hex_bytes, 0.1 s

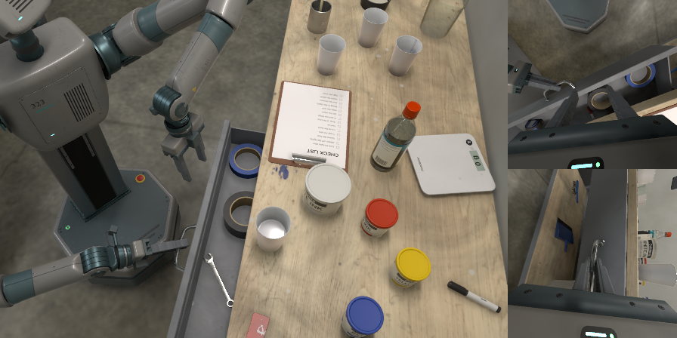R -164 1219 479, 87 35 35, 40 -91 -8, 13. L -128 1035 645, 15 99 -9, 47 1 88, 70. Camera 1271, 4 85 53, 100 -4 0

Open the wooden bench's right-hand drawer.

886789719800800800FFC80080180080080080073F
